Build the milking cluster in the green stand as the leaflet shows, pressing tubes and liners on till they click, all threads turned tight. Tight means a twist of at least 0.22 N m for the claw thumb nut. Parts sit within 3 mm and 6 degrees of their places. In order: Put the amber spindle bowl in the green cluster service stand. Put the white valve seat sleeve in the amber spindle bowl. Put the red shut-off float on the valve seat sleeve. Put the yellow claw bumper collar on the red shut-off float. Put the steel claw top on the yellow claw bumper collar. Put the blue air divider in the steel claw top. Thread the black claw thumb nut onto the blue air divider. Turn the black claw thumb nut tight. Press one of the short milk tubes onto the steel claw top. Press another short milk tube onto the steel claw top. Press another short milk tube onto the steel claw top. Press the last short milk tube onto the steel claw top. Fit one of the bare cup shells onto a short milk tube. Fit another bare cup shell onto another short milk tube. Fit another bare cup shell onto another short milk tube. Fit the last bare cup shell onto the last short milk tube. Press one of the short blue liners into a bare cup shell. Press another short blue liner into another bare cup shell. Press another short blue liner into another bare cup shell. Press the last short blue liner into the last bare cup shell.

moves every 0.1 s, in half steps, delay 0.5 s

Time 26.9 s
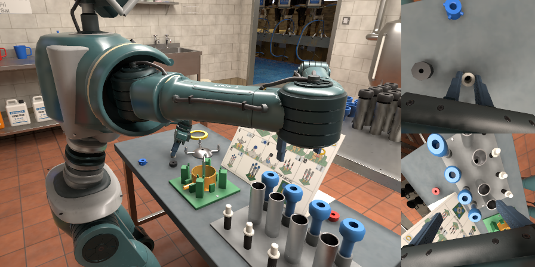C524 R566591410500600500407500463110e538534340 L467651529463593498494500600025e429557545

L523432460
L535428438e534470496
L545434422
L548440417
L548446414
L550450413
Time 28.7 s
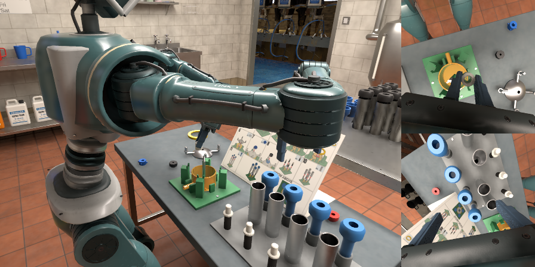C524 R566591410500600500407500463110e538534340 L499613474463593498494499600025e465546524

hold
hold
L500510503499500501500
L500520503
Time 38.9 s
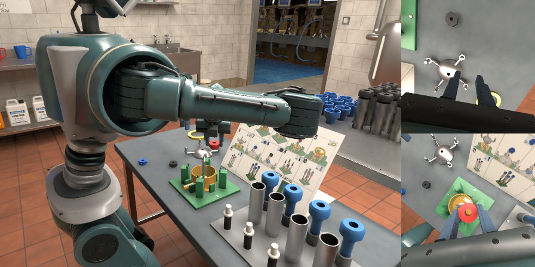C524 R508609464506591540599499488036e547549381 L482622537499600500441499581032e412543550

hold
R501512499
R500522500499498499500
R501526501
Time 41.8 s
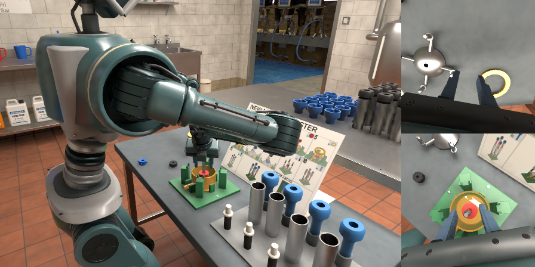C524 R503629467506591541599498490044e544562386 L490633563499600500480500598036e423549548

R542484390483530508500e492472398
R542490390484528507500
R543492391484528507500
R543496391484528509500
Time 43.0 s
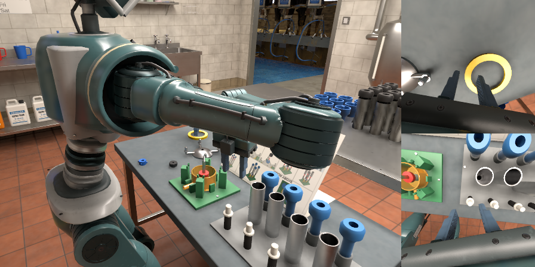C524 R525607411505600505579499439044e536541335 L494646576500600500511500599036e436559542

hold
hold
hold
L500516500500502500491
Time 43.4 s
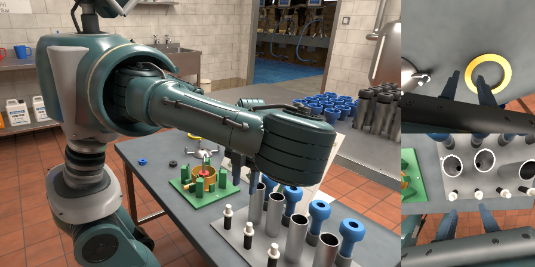C524 R529610400500600499570499428044e529541327 L494646576500600500511500599036e436559542

L501530501
L500534500
L500528500
L500520500
L500512500500500500473
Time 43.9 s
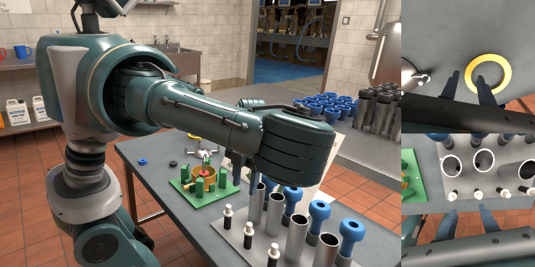C524 R529610400500600499570499428044e529541327 L494646576500600500511500599035e437560542

L501506501
hold
hold
hold
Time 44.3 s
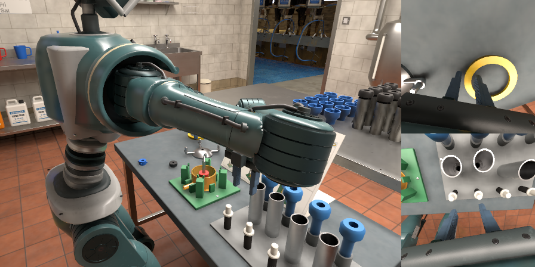C524 R529610400500600499570499428044e529541327 L494653576500600500512500599027e440564539

hold
L499498499
L500478492500504500500
L504452480500508500500
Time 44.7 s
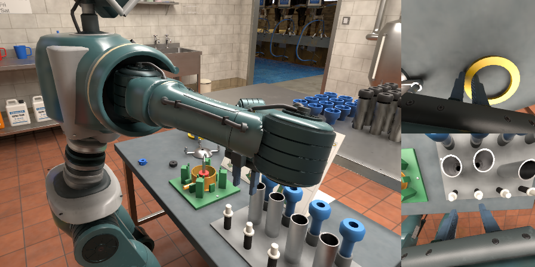C524 R529610400500600499570499428044e529541327 L495654577500600500512500599015e440564538

L509434454500514500500
L512434425500518500500e465446530
L513442408499520501500e475450520
L516450400499520501500
L516458397500518500500
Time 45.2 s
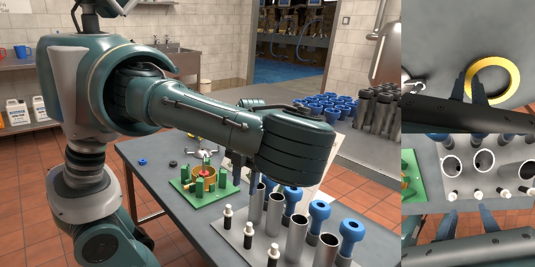C524 R529610400500600499570499428044e529541327 L495649575500600500515500599014e437561541

L515462396500518500500
L515462396499518501500
L516464394499518501500e519480496
L515466396500518500500e527480494
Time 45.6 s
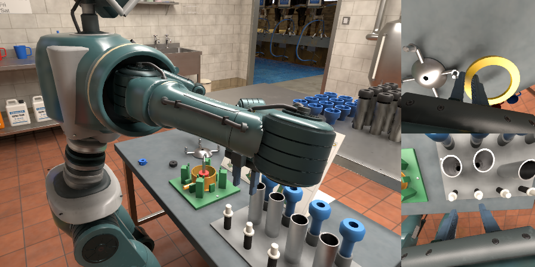C524 R529610400500600499570499428044e529541327 L498636557500600501528500596014e431551546

L512466396500518500500e530482491
L508464394497518500500
L506464396497518500500
L502466394499518501500
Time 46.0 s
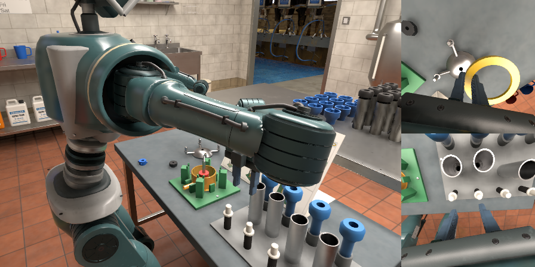C524 R529610400500600499570499428044e529541327 L500629538500600501539499592014e431548546

L499466394500518500500
L494464394500518500500e543484479
L488464396500518500500e548478475
Re501496501 L481466397499518501500
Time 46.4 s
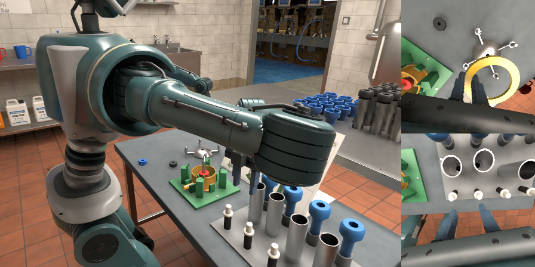C524 R529610400500600499570499428044e529541327 L503622516500600500551500586014e437544545

L474472399499520501500
L471488399500522500500
L468514401500524500500
L476548421500524500500
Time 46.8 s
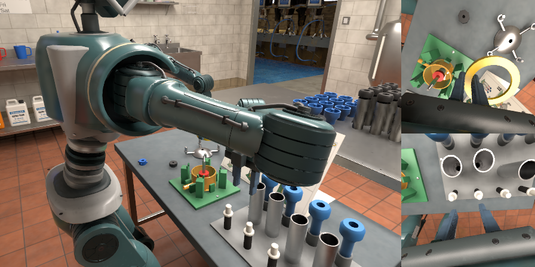C524 R529610400500600499570499428044e529541327 L502613490500600501563499577014e448540539

L482574446497524500500
L491574473497518500500
L496556490500512500500
L500530497
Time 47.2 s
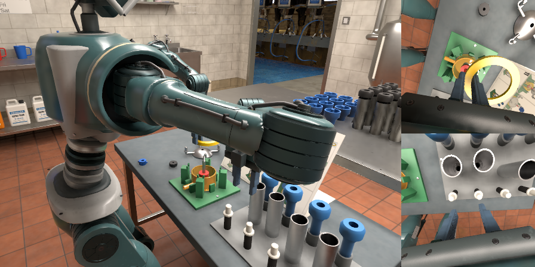C524 R529610400500600499570499428044e529540327 L496611469500600501575499567014e459540531

L500510500500502500500
hold
hold
L501510501
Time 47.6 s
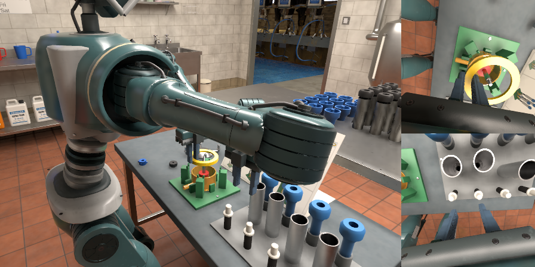C524 R529610400500600499570499428044e529540327 L493625462500600500583500556014e463549526

L501520501
L500524500
L500522500
L501520501
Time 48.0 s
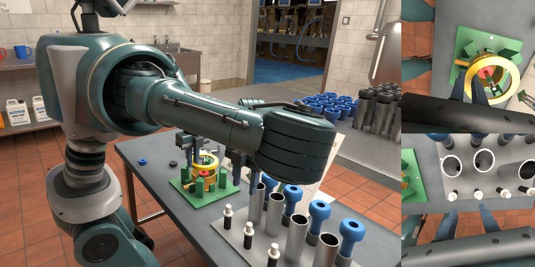C524 R529610400500600499570499428044e529540327 L493627462500600500584500555014e463549526

L500518500
L500518500499500499500
L500518500
L500518500
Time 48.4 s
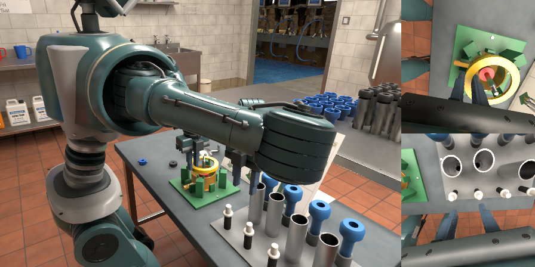C524 R529610400500600499570499428044e529540327 L493630462500600500583500555014e463551526

L500518500
hold
L500504500
hold
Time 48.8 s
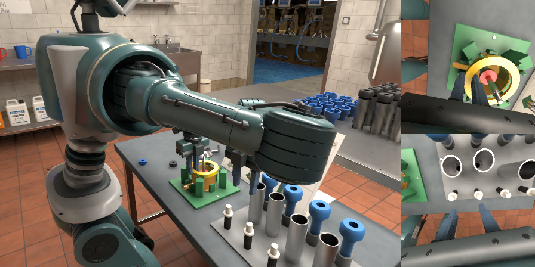C524 R529610400500600499570499428044e529540327 L493634462500600500583500555014e463554525

hold
L500498500500500500510
L500498500500500500508
hold
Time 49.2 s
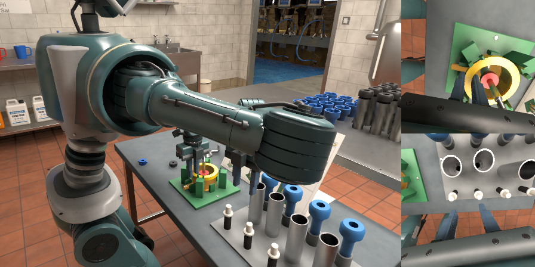C524 R529610400500600499570499428044e529540327 L493637462500600500583500555014e463556525

L500494500
L500472500
L500444500500500500540
L500420500500500500540e502448511
L501408507500498500540
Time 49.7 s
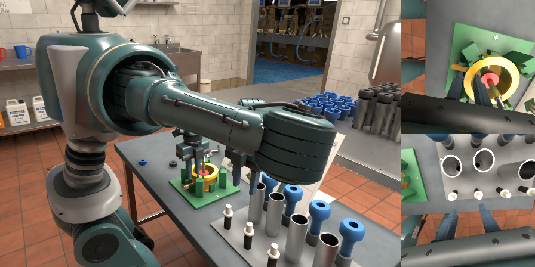C524 R529610400500600499570499428044e529540327 L493637462500600500583500555022e463556525

L504422537501492501540
L507448570501486501540
L511478594500484500540
L512498601500486500540
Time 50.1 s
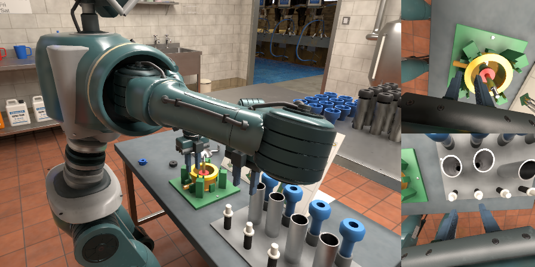C524 R529610400500600499570499428044e529540327 L493629462500600500584500555031e463553526

L512512604500486500538
L513518602500486500500
L512524604500488500500
L512526601501488501500e455504523
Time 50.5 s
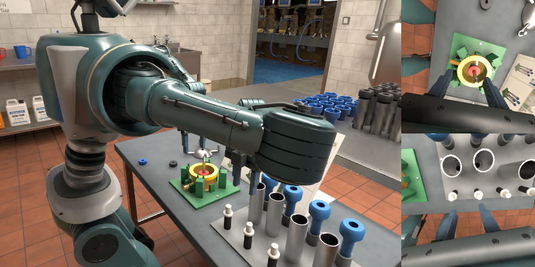C524 R529610400500600499570499428044e529540327 L495615471500600500580500561067e458542532

L511528599501488501500e465502516
L511528599500488500500e468506513
L511532599500488500500e476512509
L511538597501486499500e483518505
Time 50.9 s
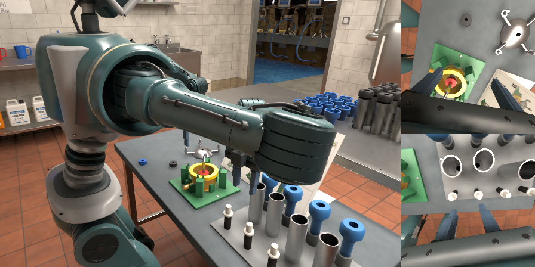C524 R529610400500600499570499428044e529540327 L498618496500600500572500569108e443542542

L511546591501486499500e493520501
L510552581501486499500
L508550555500490500500
L503542530500492500500
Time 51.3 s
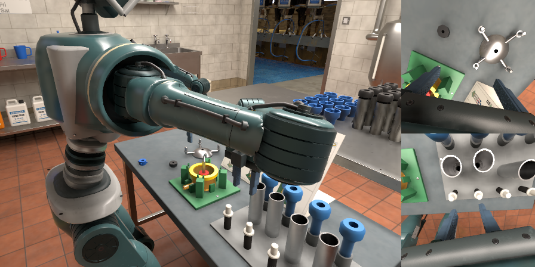C524 R529610400500600499570499428044e529540327 L500624517499600500566501575110e436544545

L501524510
hold
hold
hold
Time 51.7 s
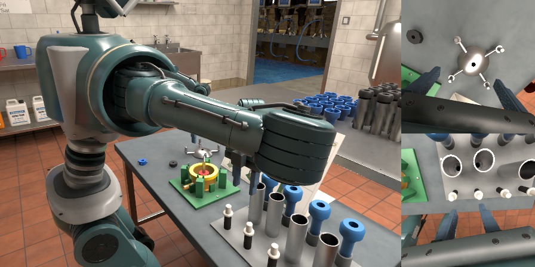C524 R529610400500600499570499428044e529541327 L502634534499600500559501581110e435549545

L503518500501502499500
L503538500
L499552499501502501500
L500554500
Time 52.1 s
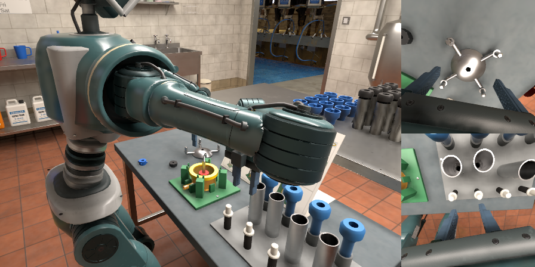C524 R529610400500600499570499428044e529541327 L502638535500600500557500582110e435550544

L500552500
L500544500
L500528500
L501516499499500499460
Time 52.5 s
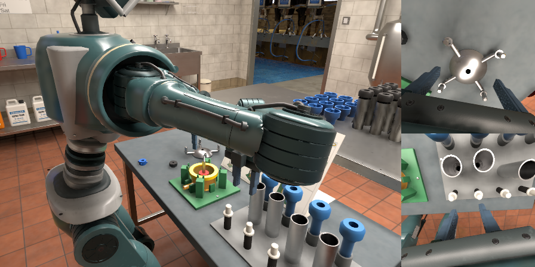C524 R529610400500600499570499428044e529541327 L502644535500600501558500581110e437554543

L500508500499500499460
L500504500500500500460
L500500500500500500460
L500500500500500500490
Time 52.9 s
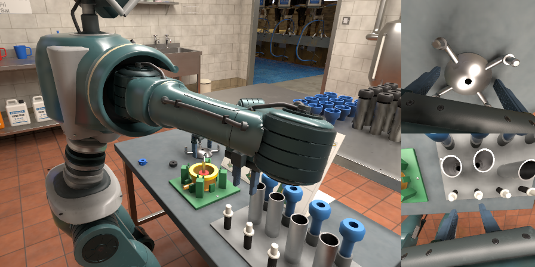C524 R529610400500600499570499428044e529541327 L502653535499600501558500581110e439559541

L500500500500500500490
L500496500500500500490
L500476497500502500500e503480506
L500450492500504500500
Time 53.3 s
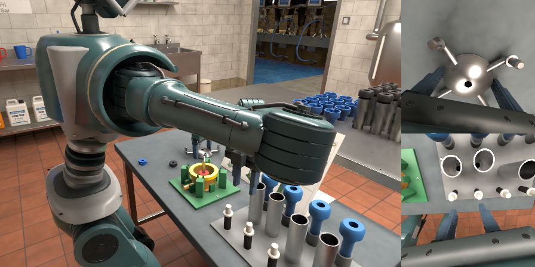C524 R529610400500600499570499428044e529541327 L502654535500600500558500581098e439560540

L502426476500508500500
L502416455500512500500
L504416436500512500500
L501426425500512500500
L500436418500512500500
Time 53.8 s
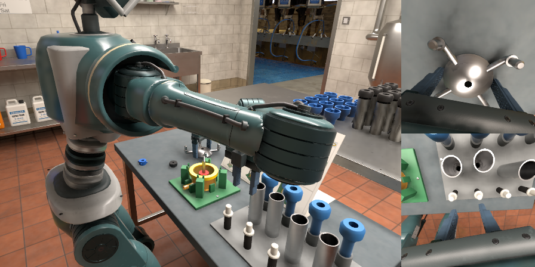C524 R529610400500600499570499428044e529540327 L502650534500600500559500581098e438556542

L502442414500512500500e524468494
L503448410499512501500
L502452408499512501500
L500456407500512500500
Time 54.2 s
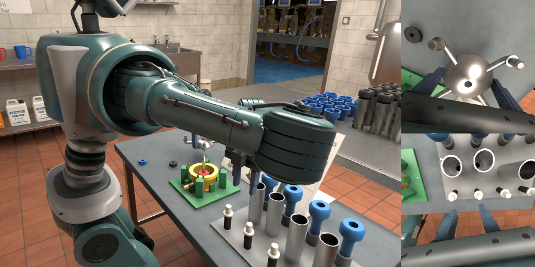C524 R529610400500600499570499428044e529540327 L502633522500600501566500575098e437549544

L501458404500512500500
L501462404499512501500
L502466402499512501500e554488464
L502476402500514500500e558490457
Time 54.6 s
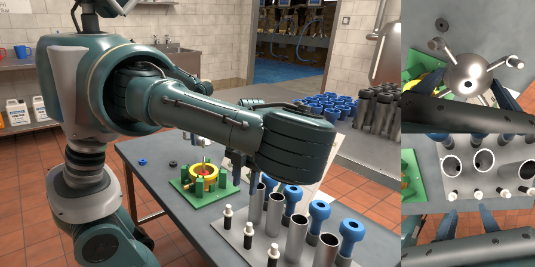C524 R529610400500600499570499428044e529540327 L503622503500600501572500569098e443543542

L500490407499514499500e555498454
L500508432499512499500e538506467
L501520463499508499500
L499518487500504500500
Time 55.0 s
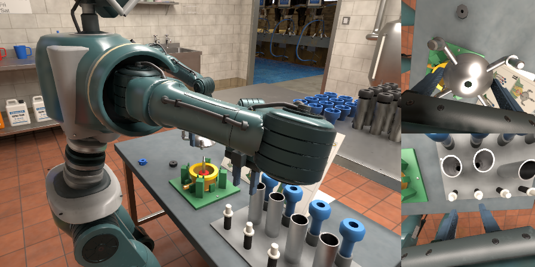C524 R529610400500600499570499428044e529540327 L503614483499600501578500563098e454541535

hold
hold
hold
L500510500
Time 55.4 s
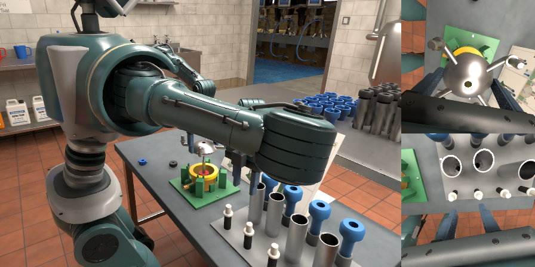C524 R529610400499600499570499428044e529541327 L503615469500600501583500556098e462542528

L501522501
L500524500
L500522500
L500532500
L500544500
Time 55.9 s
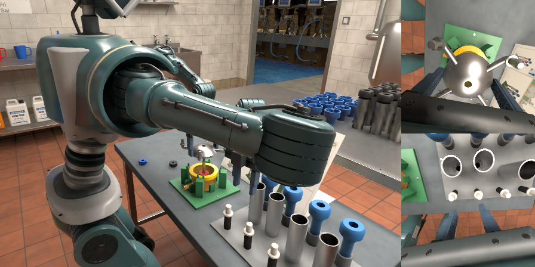C524 R529610400500600499570499428044e529541327 L503616468500600501583500555098e463543528

L500552500
L499550499
L499540499
L500524500
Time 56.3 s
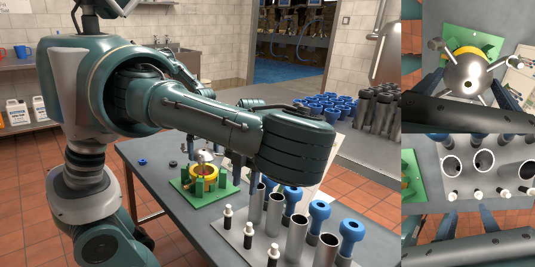C524 R529610400500600499570499428044e529541327 L503622468500600501583500555098e463546527

L500510500
hold
hold
L500500500500500500511
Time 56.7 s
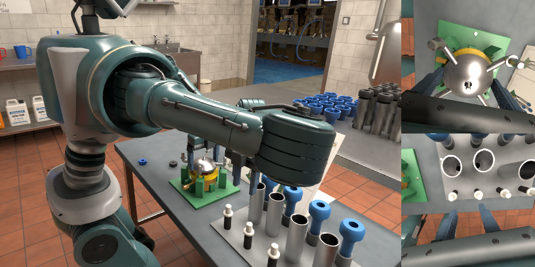C524 R529610400500600499570499428044e529541327 L503633468500600500583500555098e463553525

hold
hold
L500494500
L500470500
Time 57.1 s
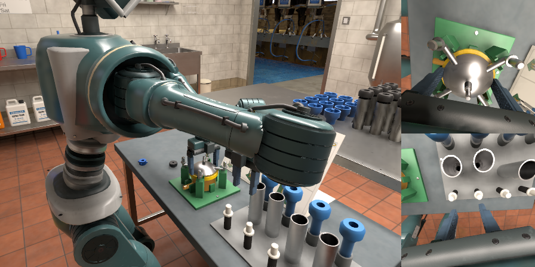C524 R529610400500600499570499428044e529541327 L503635468500600500583500555098e463554525

L499444501500500500460e500462508
L491424508501500501460
L478422515501500501460
L449454534499498501460
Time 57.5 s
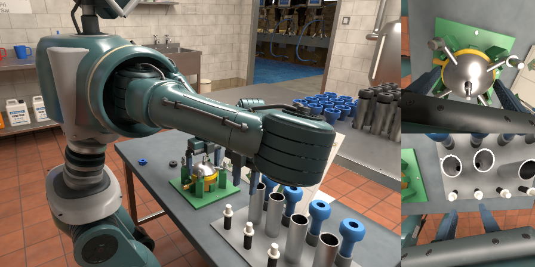C524 R529610400500600499570499428044e529541327 L503635468500600500583500555109e463554525

L423488550499498501463
L410512559500498500500
L412518558500498500500e419494551
L410524556
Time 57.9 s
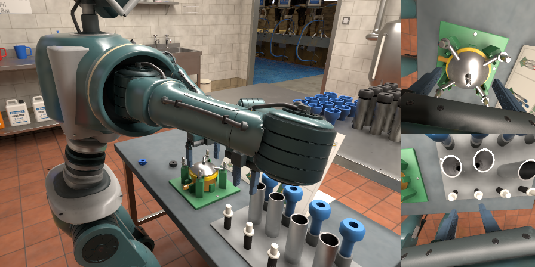C524 R529610400500600499570499428044e529540327 L502625469500600501583500555100e462547527

L410524556501498501500
L410526556
L413526556500498500500
L413528556500498500500
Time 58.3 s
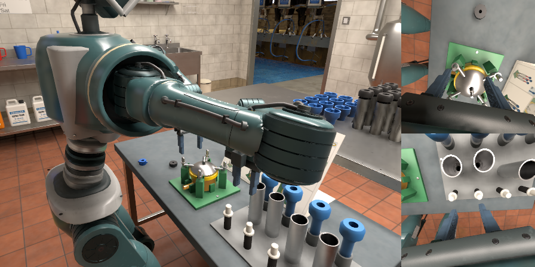C524 R529610400500600499570499428044e529540327 L486620479500600500583500556059e445543541

L413530556
L415534555501498501500
L418538552499496501500
L422546551e382512482
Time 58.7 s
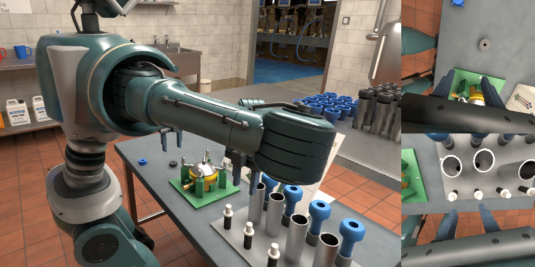C524 R529610400500600499570499428044e529540327 L467625491500600500582500557054e424544549

L429552547501498501500e400516478
L449550534e447514484
L473542517500498500500e486506494
L490524507e499504499
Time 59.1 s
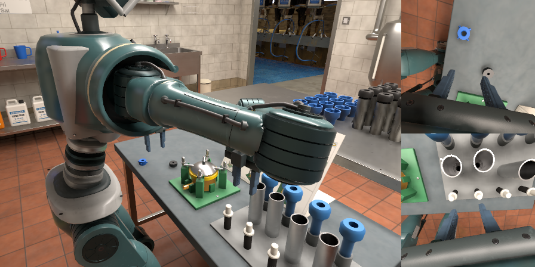C524 R529610400500600499570499428044e529540327 L451631501500600500581500558054e404544550

L499508501
hold
hold
L501516501503502500490
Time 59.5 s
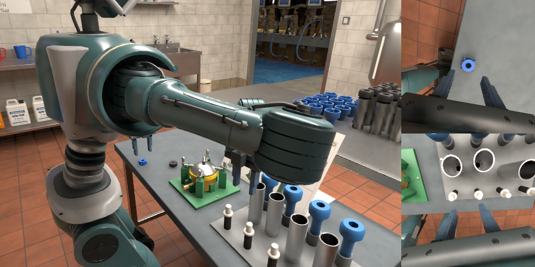C524 R529610400500600499570499428044e529540327 L437642511500600500580500560054e385547547

L501532501
L501536501500502500500
L501530501
L500520500
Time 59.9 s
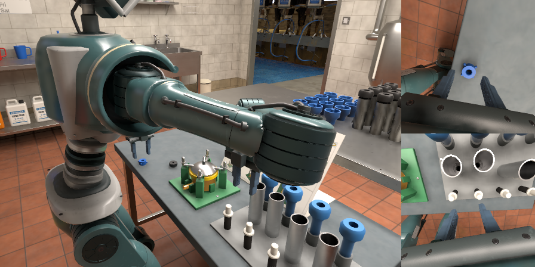C524 R529610400500600499570499428044e529541327 L436644511500600500580501560054e385547547

L499512499500500500460
L500506500500500500460
L500504500500500500465
hold
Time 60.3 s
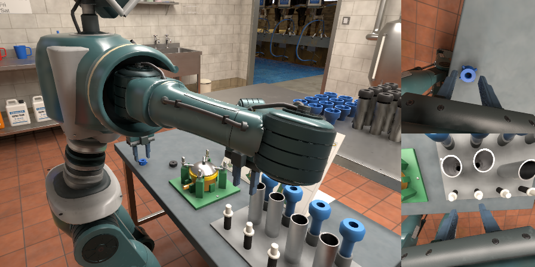C524 R529610400500600499570499428044e529541327 L436650512500600500581500559044e389550547

hold
hold
L503498500
L507478496
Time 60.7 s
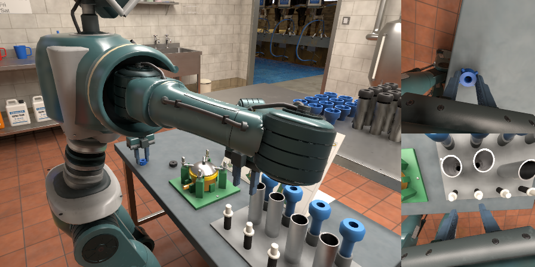C524 R529610400500600499570499428044e529541327 L436652512500600500581500559031e390551547

L517452489
L538436476
L559432461500502500500
L574438450e584498514
L580446448500502500500
L582452448500502500500
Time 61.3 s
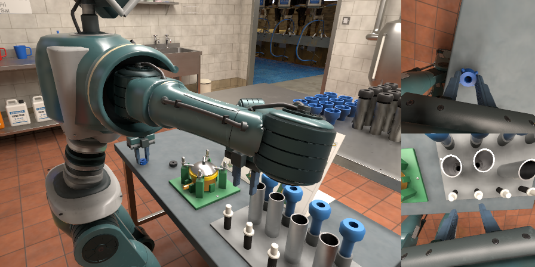C524 R529610400500600499570499428044e529541327 L437649511500600500581500559031e389550547

L583454445
L585458445500502500500
L584460443
L585460442e607490474
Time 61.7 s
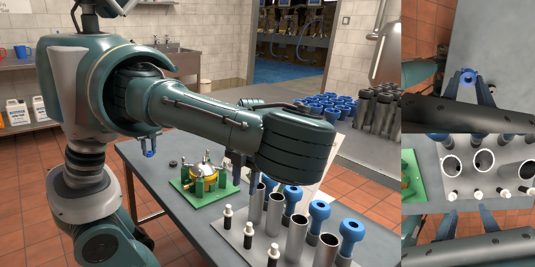C524 R529610400500600499570499428044e529540327 L448637504500600500581500558031e398549549

L585462445499502499500e600484467
L585462445
L587464444
L587468444500502500500
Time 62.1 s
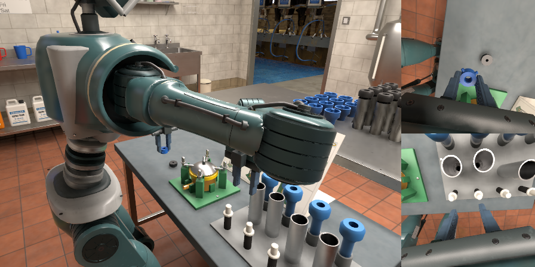C524 R529610400500600499570499428044e529540327 L467627491499600501582500557031e427550547

L583474445
L565488456
L543504470499502499500
L522506488
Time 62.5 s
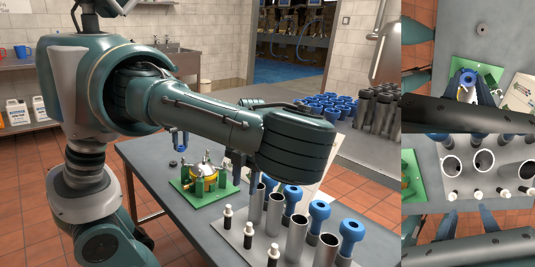C524 R529610400500600499570499428044e529540327 L483619481500600501583500556031e443548541

hold
L500500500
hold
hold
